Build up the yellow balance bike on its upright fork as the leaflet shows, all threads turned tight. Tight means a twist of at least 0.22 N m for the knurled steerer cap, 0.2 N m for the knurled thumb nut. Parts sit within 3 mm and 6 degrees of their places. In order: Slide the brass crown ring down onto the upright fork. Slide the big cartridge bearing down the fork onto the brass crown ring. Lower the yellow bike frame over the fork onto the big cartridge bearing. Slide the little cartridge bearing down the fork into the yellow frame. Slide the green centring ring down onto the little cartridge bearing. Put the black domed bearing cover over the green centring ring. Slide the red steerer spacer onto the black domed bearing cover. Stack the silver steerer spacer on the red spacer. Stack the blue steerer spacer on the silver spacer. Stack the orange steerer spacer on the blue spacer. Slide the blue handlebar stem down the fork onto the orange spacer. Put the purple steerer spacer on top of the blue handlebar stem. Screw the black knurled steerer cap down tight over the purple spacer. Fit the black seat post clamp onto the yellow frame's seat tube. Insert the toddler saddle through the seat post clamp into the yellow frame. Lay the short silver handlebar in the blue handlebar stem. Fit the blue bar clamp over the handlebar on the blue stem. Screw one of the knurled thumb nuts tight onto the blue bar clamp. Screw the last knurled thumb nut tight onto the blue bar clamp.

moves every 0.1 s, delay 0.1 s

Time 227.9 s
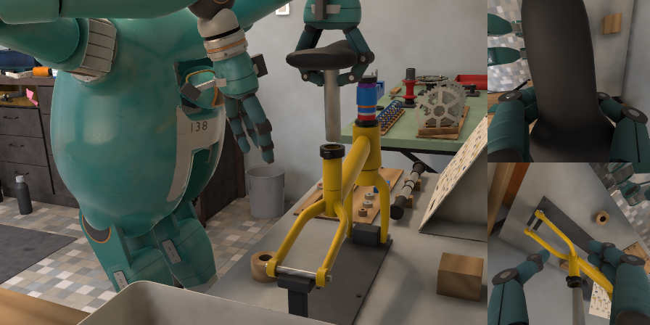C517 R502555443525597506476500597058t500462645i512537647m488537647e420496407 L532536453497600503580504440016t500522629i512487632m488489632e527490525

R499500526500519502500
R500500517500513502500
R500500509501507501500
hold
hold
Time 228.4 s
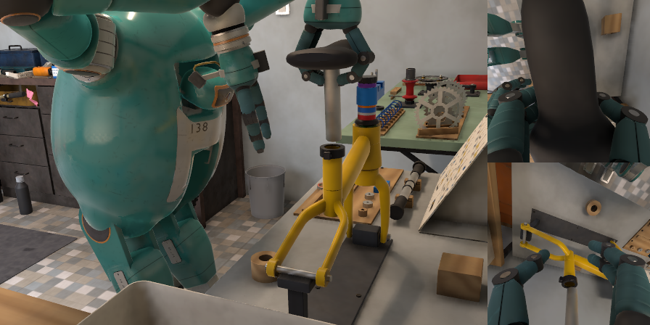C517 R503555455523597498506500600058t500462645i512537647m488537647e433494407 L532536453497600503580504440016t500522629i512487632m488489632e527490525

hold
Lt500488496i500517487m500514489
L500501498
L499503497
L498504496
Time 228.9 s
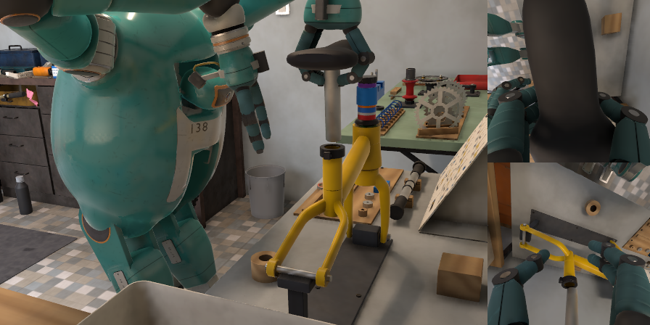C517 R503555455523597499506500600058t500462645i512537647m488537647e433494407 L532537453496600503580504440017t500522630i512488632m488489631e527490524

L498503497t500486495i500518487m500514490
L499503499
L500504500
L501505500
L500505500
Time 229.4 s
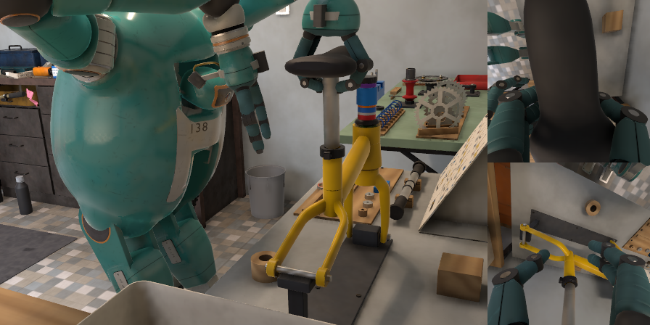C517 R503555455523597499506500600058t500462645i512537647m488537647e433494407 L531539451497600503580504440016t500522630i512488632m488489631e526492523

L500504500
L500502500
L500501500
hold
hold
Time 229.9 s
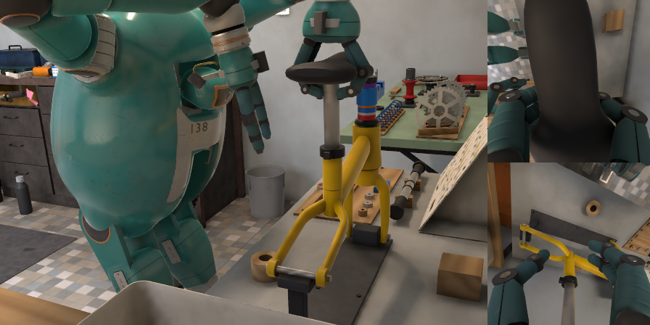C517 R503555455523597499506500600058t500462645i512537647m488537647e433494407 L531541451497600503580504440016t500522630i512488632m488489631e527493524

hold
L501502502498500501500
L502507504496500502500
L502511504496500503500
L501513503497500503500
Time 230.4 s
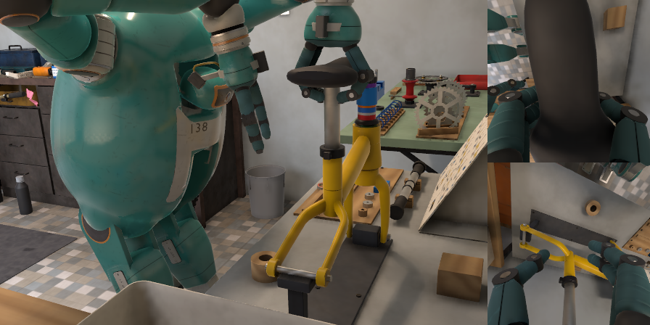C517 R503555455523597499506500600058t500462645i512537647m488537647e433494407 L532544452495600499580504440016t500522630i512488632m488489631e531493526

L499517502
L498521502
L498519501
L498515501
L498511501
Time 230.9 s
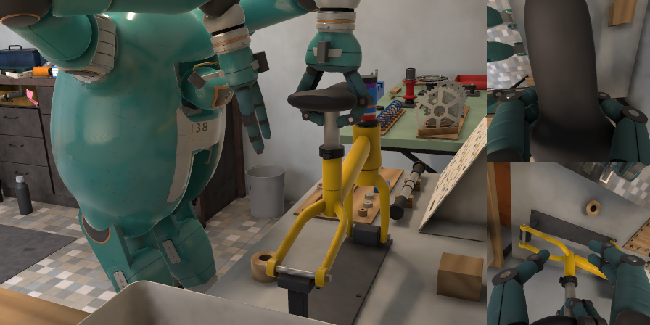C517 R503555455523597499506500600058t500462645i512537647m488537647e433494407 L532553453493600497580504440016t500522630i512488632m488490631e536498529

L499508501
L499504501
hold
hold
L500499500500500500500
hold
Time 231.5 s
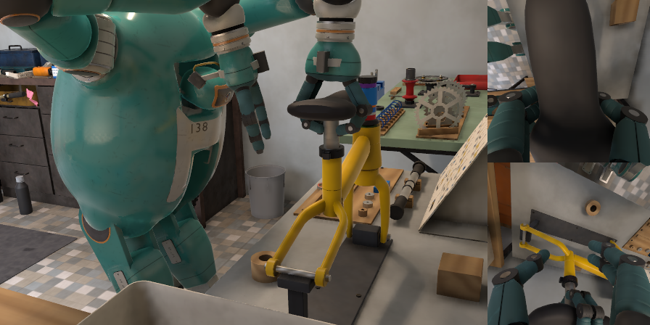C517 R503555455523597499506500600058t500462645i512537647m488537647e433494407 L531556453493600497580504440016t500522630i512488632m488490631e537500530

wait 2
L500500500t500492497i500511493m500508495
Lt500499500i500502499m500502499
Lt500501500i500499500m500499500
Lt500503500i500497500m500497500
Lt500504500i500496500m500496500
Lt500506499i500491499m500491499
Lt500511501i500484499m500482499
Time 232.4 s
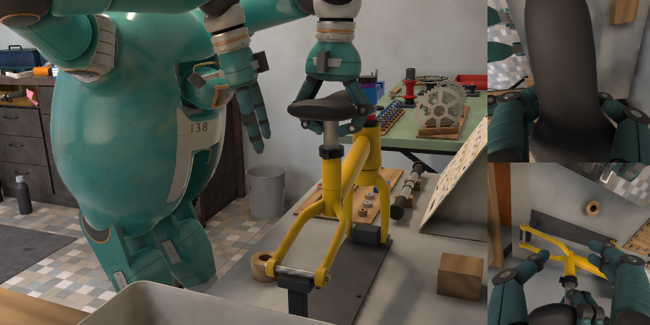C517 R503555455523597499506500600058t500462645i512537647m488537647e433494407 L531556453493600497580504440022t500525630i512486632m488487631e537500529

Lt500512507i500477508m500476508
Lt500520515i500478515m500477515
Lt500524513i500478513m500477513
Lt500517508i500486507
Lt500508503i500488503m500488503
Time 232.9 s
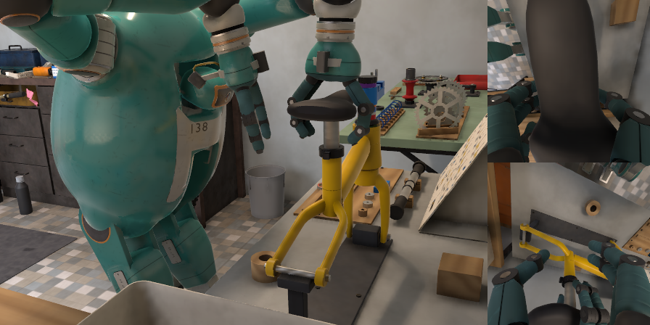C517 R503555455523597499506500600058t500462645i512537647m488537647e433494407 L531556453493600497580504440074t500548643i512457644m488457644e537500529

L501498500
L503493499i500495500
L504486498
L502479498t500500499
L500475499
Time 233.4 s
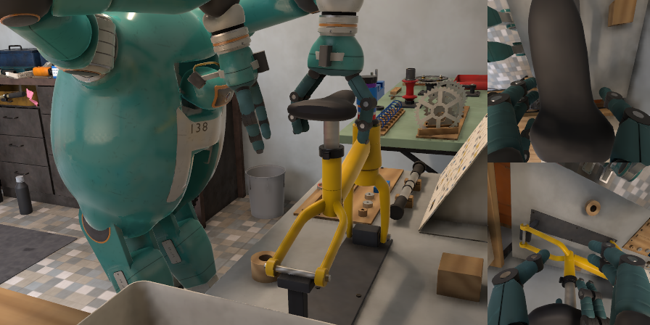C517 R503555455523597499506500600058t500462645i512537647m488537647e433494407 L533553453493600497580504440094t500556646i512445647m488445647e536498529

L500473500
L500475500
L500479500
L500485500
L500492500
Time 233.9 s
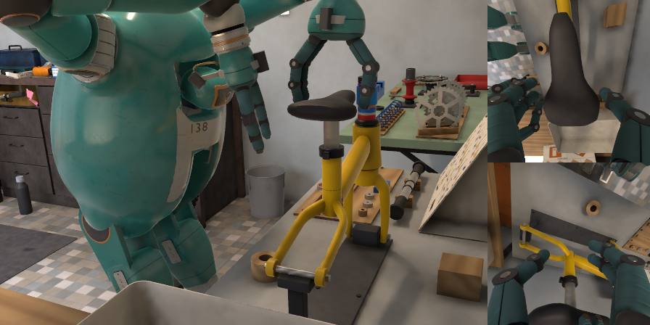C517 R503555455523597499506500600058t500462645i512537647m488537647e433494407 L533540452493600497580504440094t500557645i512445646m488445647e532492528

hold
L500500500
hold
Lm500499500
Lt500504501i500496501m500495501
Lt500511501i500489501m500489501
Lt500516500i500484500m500485500
Lt500514499i500486499m500486499
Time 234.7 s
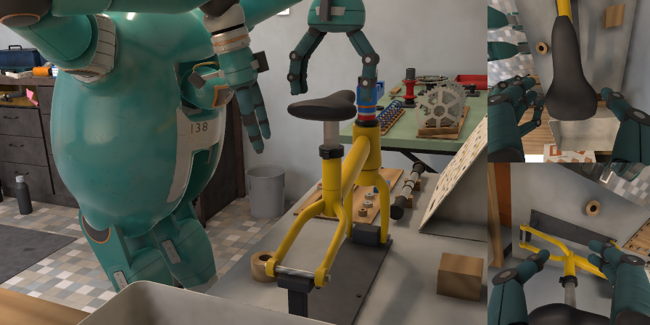C517 R503555455523597499506500600058t500462645i512537647m488537647e433494407 L533538452493600497580504440104t500561646i512440647m488440647e532491528

hold
hold
Lt500501500
hold
R498497503500499500500 L501497503501502500500t500491500i500508500m500507500
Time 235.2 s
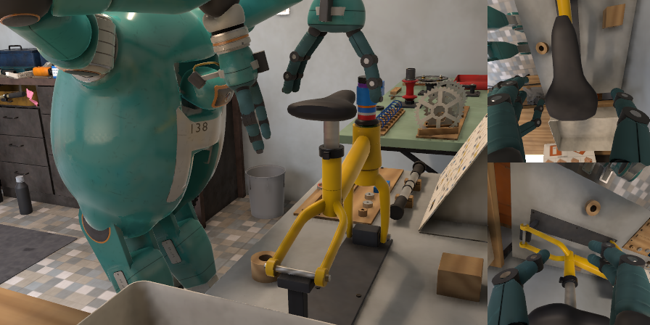C517 R503555455523597499506500600058t500462645i512537647m488537647e433494407 L533538452493600497580504440126t500575645i512426646m488426646e532491528

R493492509500496500500 L505489510501506500500t500487500i500513500m500512500
R488485517500494499500 L509480518501511501500t500488500i500513500m500512500
R482478526500491499500 L513472528503517501500t500491500i500512500m500511500
R481476528500490499500 L513471531503518500500t500494500i500513500m500511500
R486481523500492499500 L511478525502515500500t500494500i500513500m500512500
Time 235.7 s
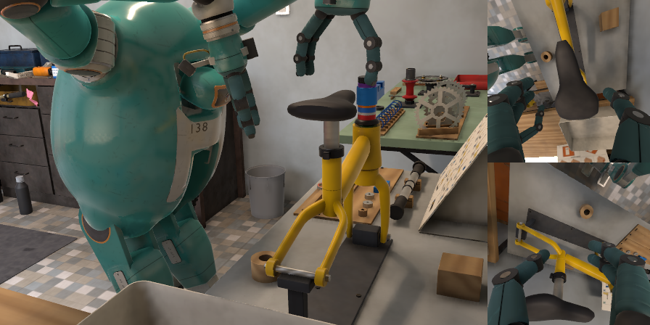C517 R498549463524597501497500600058t500462645i512537647m488537647e432491408 L537530460492600501569507428104t500561646i512441646m488439647e535487532

R492487517500494500500e512503501 L509488519502511500500t500495500i500512500m500511500
R495489515500494501500e523519497 L508491516502509500500t500494500i500513500m500511500
R495489515501494500500e531533496 L508490516502509500500t500493500i500512500m500512500e503491511
R496488517501494499500e537535500 L508490519502510500500t500491500i500512500m500512500e503486514
R505486527501490499500e546519510 L513489531503515499500t500491500i500512500m500512500e507482526
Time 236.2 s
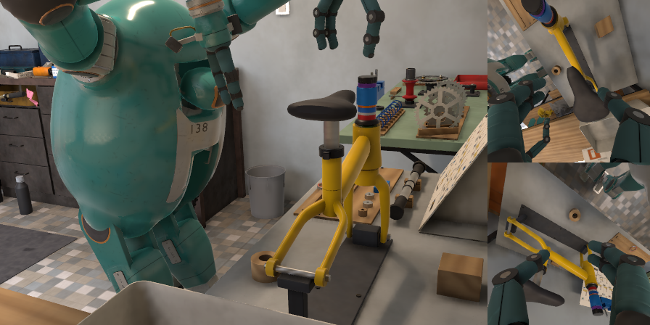C517 R493541473524597504484500599058t500462645i512537647m488537647e441497407 L542522471493600506551509415077t500552646i512460646m488456647e539482539

R516485538500485499500 L520492545504521498500t500490500i500512500m500512500e513482537
R528489538500485498500 L523493552503523498500t500491500i500505500m500512500e514481545
R533496531500488499500 L523500552503522498500t500489500i500505500m500505500e511482545
R528499521501491499500 L522501550504522498500t500488500m500505500e509487545
R519500513501494499500 L520499549504522497500t500488500e510495545
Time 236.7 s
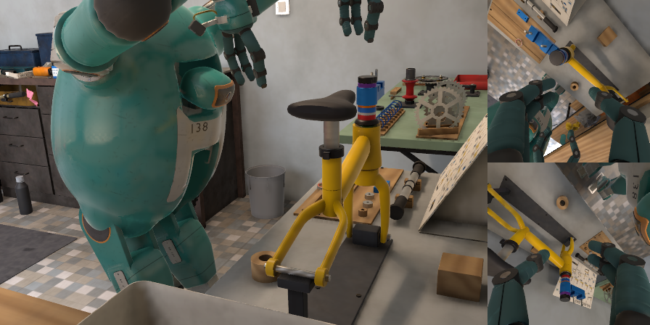C517 R503535490525596510462500592058t500462645i512537647m488537647e467501416 L554518494500599513518513402049t500538646i512472646m488473647e546473560

R510501506 L521500550504522497500t500492498i500507498m500509498e508497545
L522499551503522498500t500497500i500501500m500501500e503494546
R500500500500500499500 L522500551503523498500t500492498i500505499m500505499e501497547
L522501551504523497500t500499501i500497501m500497501e501503547
L522500550504522497500i500498501e499506547
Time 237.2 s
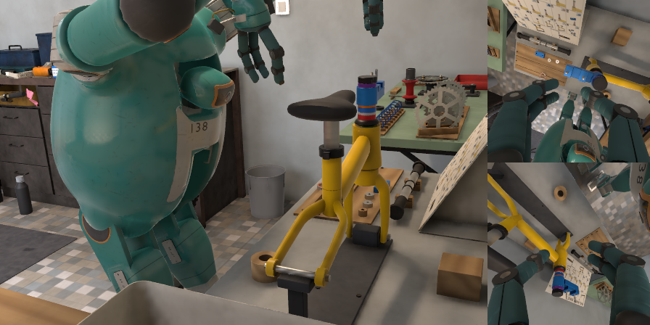C517 R509535494525596512457500590058t500462645i512537647m488537647e472502419 L567518522511598517476519405032t500526645i512477646m488477646e550470585

R500500500 L522501550504522498500e497509548
L521505550503524497500e495512548
L520511548503525496500m500499500e491513549
L518526543502526496500
L514537534501527496500
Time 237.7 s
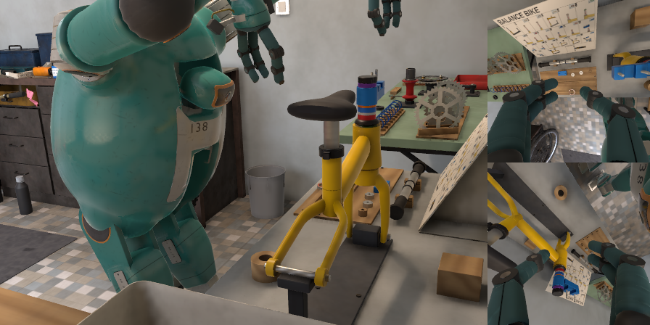C517 R509535494525596512457500590058t500462645i512537647m488537647e472502419 L580521549525596514439527426033t500526646i512476647m488475647e549475613

L510546525500526496500
L506551517499524496500
L504554513498523496500
L504555511498522496500
L504554511498522496500
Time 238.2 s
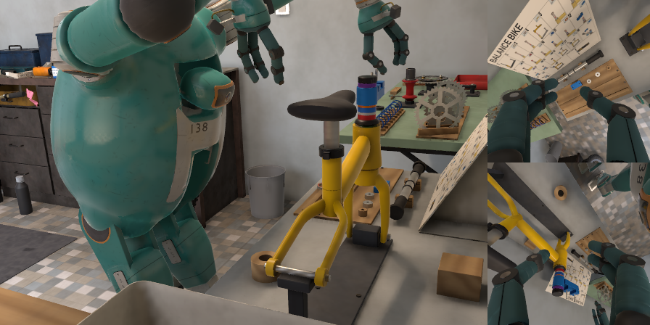C517 R509535493525596512457500590058t500462645i512537647m488537647e472502419 L586546562536593499414533461034t500526646i512475647m488475647e543488634

L504555512498523496500
L504554512498522496500
L505554511498522496500
L505554511497522496500
L505555512497522496500
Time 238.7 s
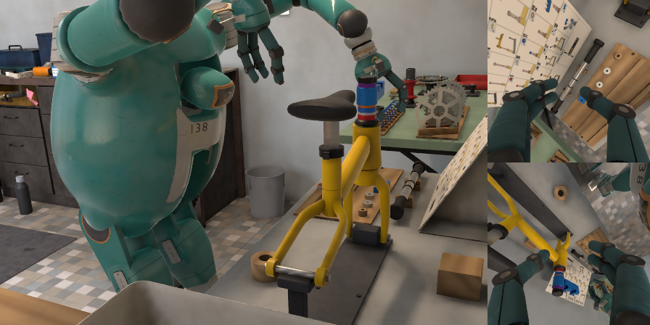C517 R509535494525596512457500590058t500462645i512537647m488537647e472502419 L589576568538590480408538499034t500526646i512475647m488475647e539497643

L505555512498522496500e505513498
L506553510498522496500e511513493
L507550507498519496500
L508546503498515497500
L507536498499509498500
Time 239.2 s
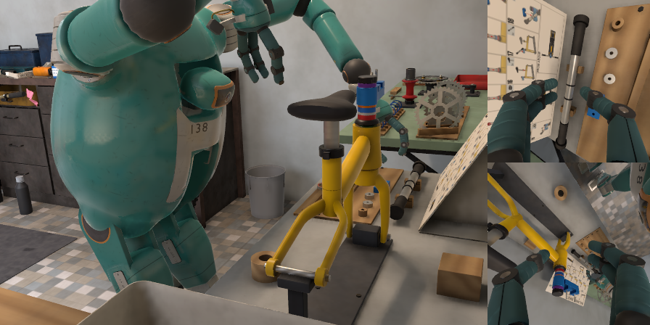C517 R509535493525596512457500590058t500462645i512537647m488537647e472502419 L592606573532587463417545534034t500526646i512475647m488475647e543505642

L507524494500504499500
L504511495
L501503498
hold
hold
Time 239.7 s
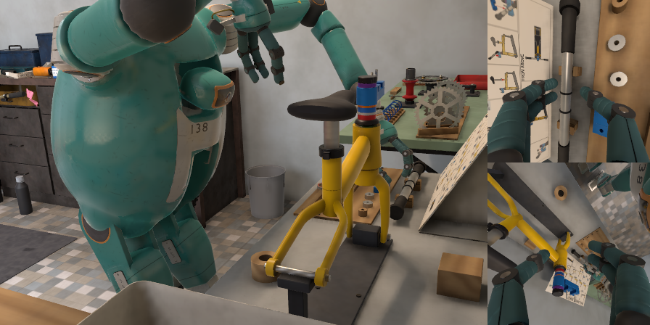C517 R509535493525596512457500590058t500462645i512537647m488537647e472502419 L594618572530586459421547541034t500526646i512475647m488475647e548511637

L506507498
L511515496
L511517494
L508515494
L506513495
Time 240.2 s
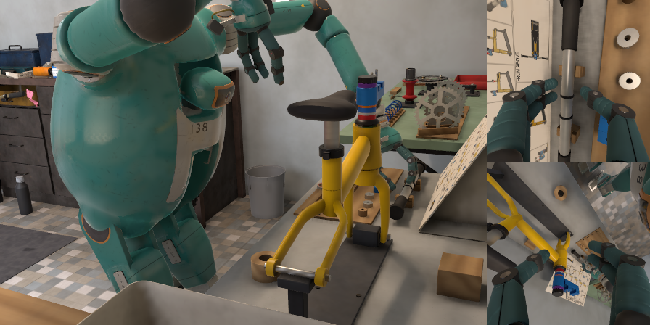C517 R509535493525596512457500590058t500462645i512537647m488537647e472502419 L597623570530586459421546541034t500526646i512475647m488475647e551515633

L505511495
L503506497
L501502499
hold
Lt500495500i500505500m500505500
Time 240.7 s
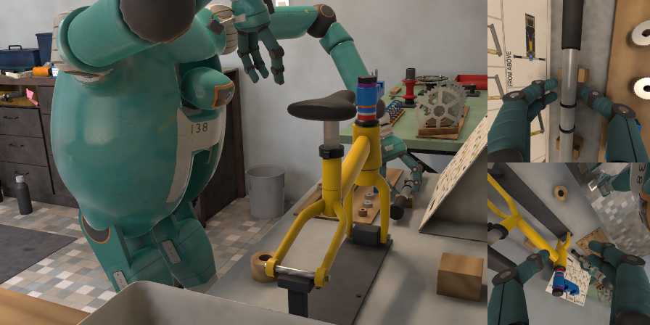C517 R509535493525596512457500590058t500462645i512537647m488537647e472502419 L599627568530586459421546541034t500526646i512475647m488475647e553519629

Lt500487500i500512500m500513500
Lt500487500i500512500
Lt500495499i500504499m500504499
Lt500485493i500512495m500511495
Lt500474485i500521490m500520490
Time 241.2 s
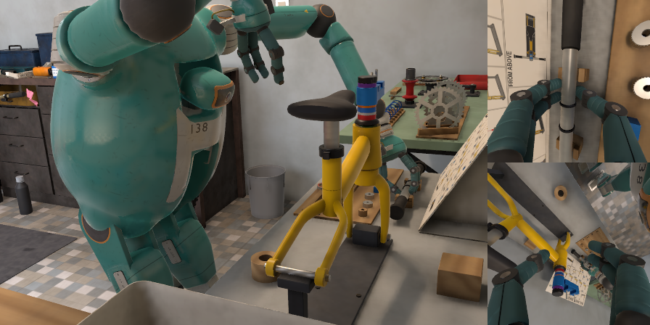C517 R509535494525596512457500590058t500462645i512537647m488537647e472502419 L599627568530586459421547541018t500518646i512483647m488483647e553519629

Lt500468481i500526488m500525488
Lt500468480i500526487m500525488
Lt500467480i500528487m500527487
hold
hold
hold
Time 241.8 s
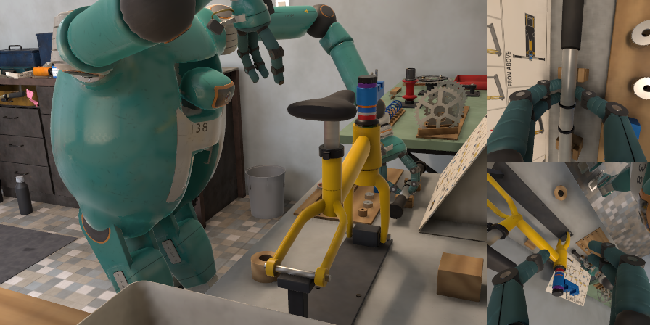C517 R509535494525596512457500590058t500462645i512537647m488537647e472502419 L599627568530586459421546541014t500515645i512484646m488484646e553519629

hold
L500499500
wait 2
L500488500
L500476500
L500467498500499500500e494475506
L498462496500497500500e491475509
L495455490500491500500e489479511
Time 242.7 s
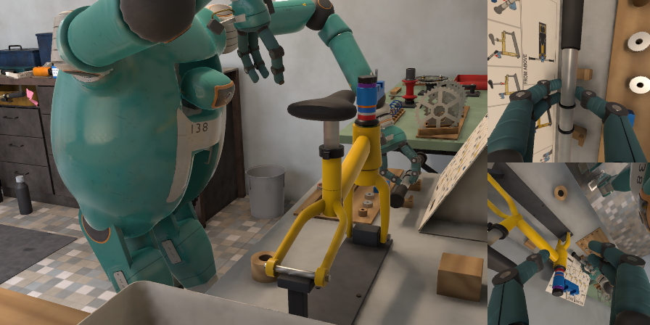C517 R509535494525596512457500590058t500462645i512537647m488537647e472502419 L599619568530586459421547540014t500515645i512484646m488484646e552512631

L492451485501486501500
L493448482501484500500
L493448481500483500500
L492449481500482500500
L492448481500483500500
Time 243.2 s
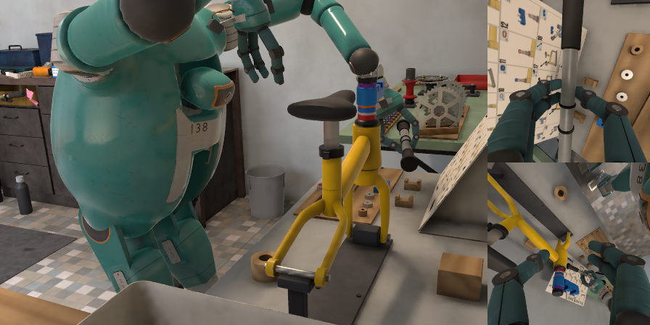C517 R509535494525596512457500590058t500462645i512537647m488537647e472502419 L596592560539586468414547519014t500515645i512484646m488484646e546502636

L492448482501483500500
L492448481501482500500
L492449481501483500500e508480481
L492449481501483501500
L493449481500483501500
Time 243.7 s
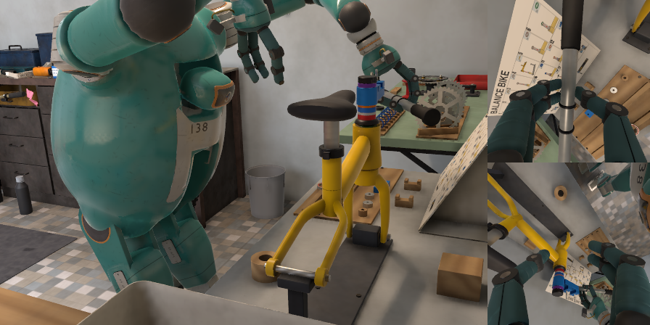C517 R509535494525596512457500590058t500462645i512537647m488537647e472502419 L591563550548586483412547489014t500515645i512484646m488484646e548494630

L493450481500483500500
L493448481501482500500
L492448480501482500500e506474465
L493449480501483500500
L493449480501482500500
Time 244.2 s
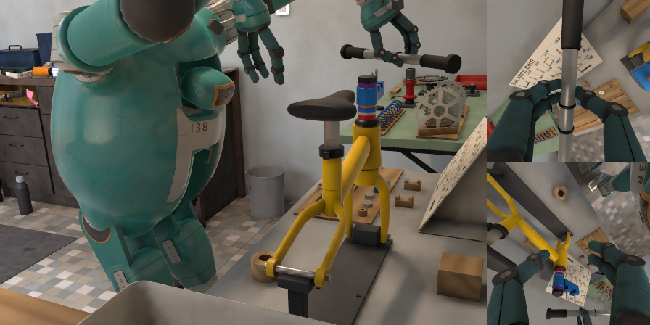C517 R509535494525596512457500590058t500462645i512537647m488537647e472502419 L587535540550586500420546461014t500515645i512484646m488484646e551482615

L491455476501479500500
L489467470500477500500e499478447
L487496465500477500500e497482445
L487523465501478500500e499494446
L489537469501480500500e503507451
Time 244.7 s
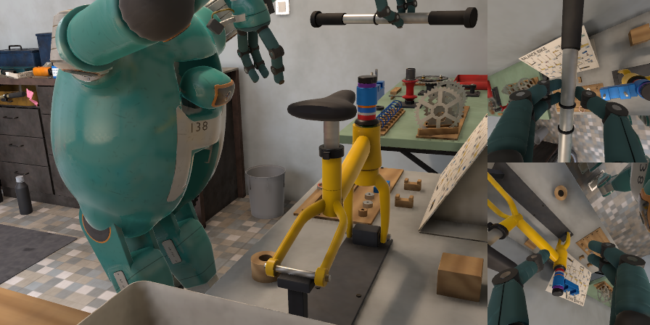C517 R509534494525596512457500590058t500462645i512537647m488537647e472502419 L581516526546587519442546433014t500515645i512484646m488484646e550470589

L491538474500484500500e504513461
L493532483500490500500t500468481i500529486
L496523492500495500500
L498513497
hold
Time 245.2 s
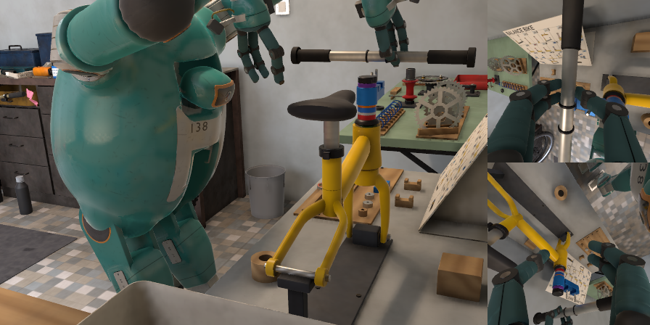C517 R509535493525596512457500590058t500462645i512537647m488537647e472502419 L576533514540586531461547421014t500515645i512484646m488484646e551475570

hold
hold
L498505501499500500500
L496512501499500499500
L496515501
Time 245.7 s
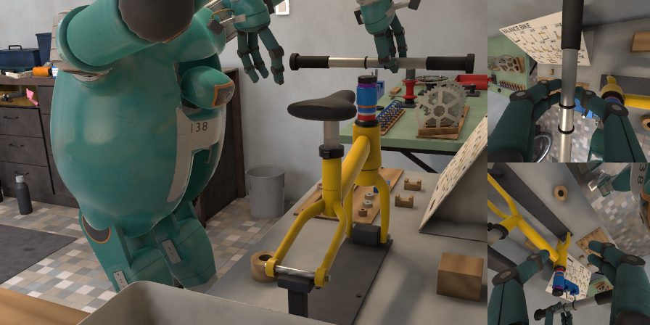C517 R509535493525596512457500590058t500462645i512537647m488537647e472502419 L575537514540586531461546420014t500515645i512484646m488484646e551476570

L498514501
L499513500
L500512500
L500511500
L499509500
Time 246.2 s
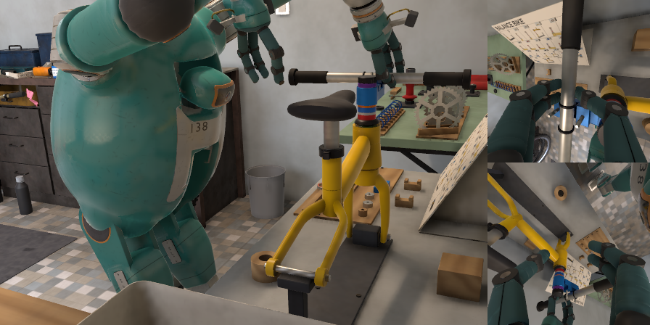C517 R509535493525596512457500590058t500462645i512537647m488537647e472502419 L574544514541586531462547420014t500515645i512484646m488484646e553479570

L499506500
hold
L498501500501500500500
hold
L500499500500500500500
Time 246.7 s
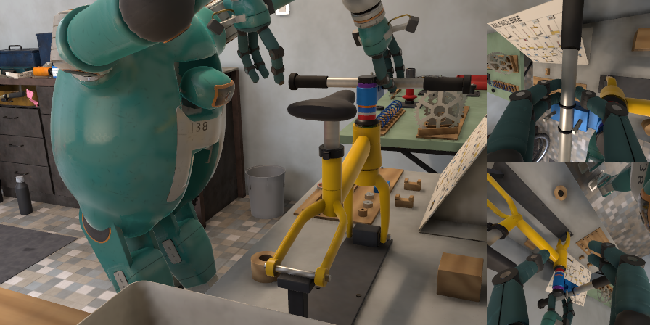C517 R509535494525596512457500590058t500462645i512537647m488537647e472502419 L574546514540586531462546420014t500515645i512484646m488484646e554480570

hold
hold
hold
L499500500t500472485i500525489m500523490
Lt500488495i500511496m500510496
Lt500501500i500499500m500499500
